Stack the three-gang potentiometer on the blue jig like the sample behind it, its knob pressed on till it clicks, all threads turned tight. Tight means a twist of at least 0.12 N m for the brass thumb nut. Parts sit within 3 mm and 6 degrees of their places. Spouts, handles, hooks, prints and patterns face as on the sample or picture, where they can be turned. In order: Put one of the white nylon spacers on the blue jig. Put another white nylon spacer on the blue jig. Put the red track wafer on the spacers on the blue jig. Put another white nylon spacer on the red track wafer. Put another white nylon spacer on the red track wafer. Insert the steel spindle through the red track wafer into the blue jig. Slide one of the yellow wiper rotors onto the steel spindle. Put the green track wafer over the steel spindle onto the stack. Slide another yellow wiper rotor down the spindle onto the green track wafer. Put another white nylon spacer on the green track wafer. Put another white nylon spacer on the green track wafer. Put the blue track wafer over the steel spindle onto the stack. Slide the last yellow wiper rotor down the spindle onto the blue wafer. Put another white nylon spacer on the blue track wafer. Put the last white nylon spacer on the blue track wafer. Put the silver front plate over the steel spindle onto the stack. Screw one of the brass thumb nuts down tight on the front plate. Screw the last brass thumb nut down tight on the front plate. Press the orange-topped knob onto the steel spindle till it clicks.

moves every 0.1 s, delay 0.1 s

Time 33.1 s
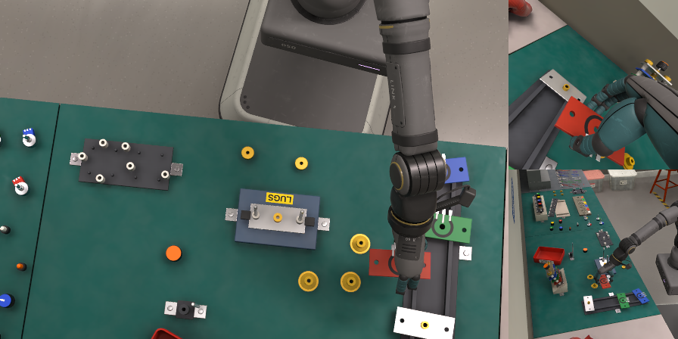C578 R555809280514599496480499402039t513512604i518563605m503565605e541738382

R431476525500505501500
R430479525500505501500
R431482524501504501500
R432485524501504501500
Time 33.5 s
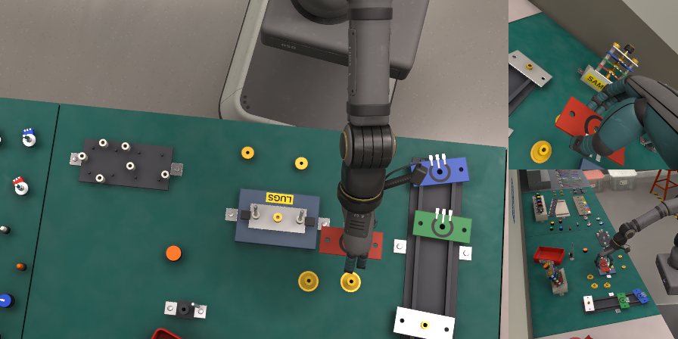C578 R537803287513599495475498403039t513512604i518563605m503565605e535735389

R439489521501504501500
R449495518
R463499513500502501500
Rt499511498
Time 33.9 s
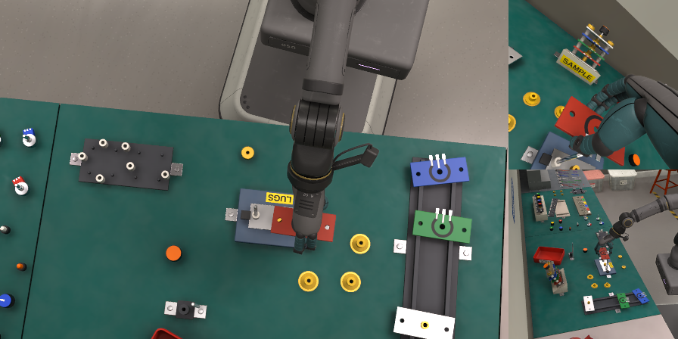C578 R519800293512599495472499404039t513512604i518563605m503565605e531733395

hold
R496500501
hold
hold
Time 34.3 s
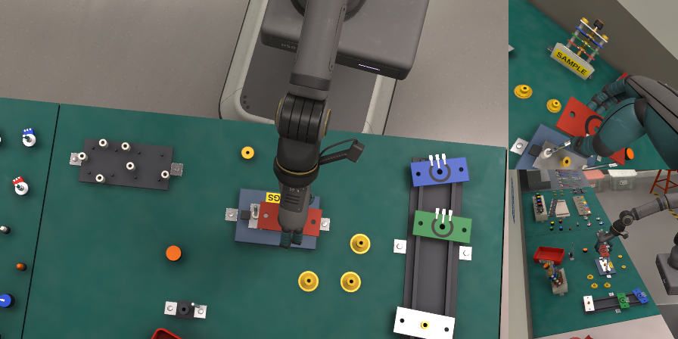C578 R515800295511599495471499404039t512512604i518563605m503565605e530733396

hold
R496502504
R492504508501498501500
R490505511
R489505511501497501500
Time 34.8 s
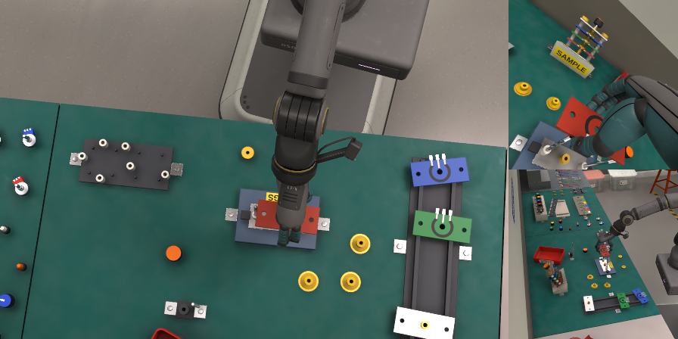C578 R514801296511599496472499404039t512512604i518563605m503565605e530733397

R491505509500497501500
R493506507
R495505504
R497505503
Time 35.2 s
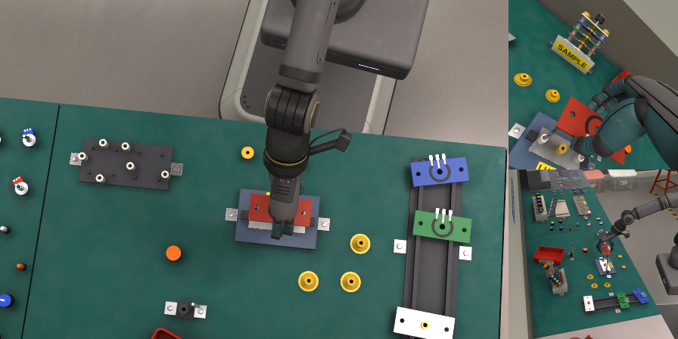C578 R512803299510599496475499403039t512512604i518563605m503565605e530733399

R498504501
R499504500
R499505500
R500506500
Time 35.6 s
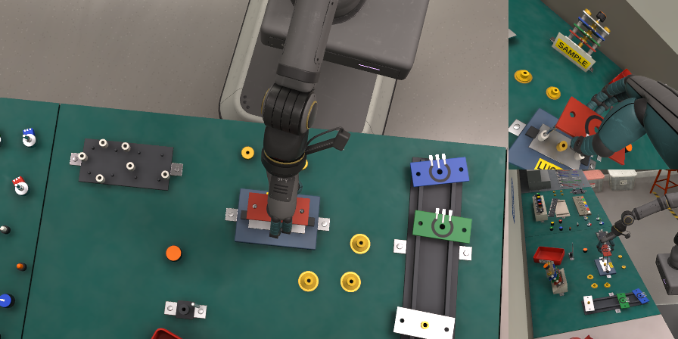C578 R511804299510599496475499403039t512512604i518563605m503565605e530733399

R500508500
R500508500
R499507500
R499504500
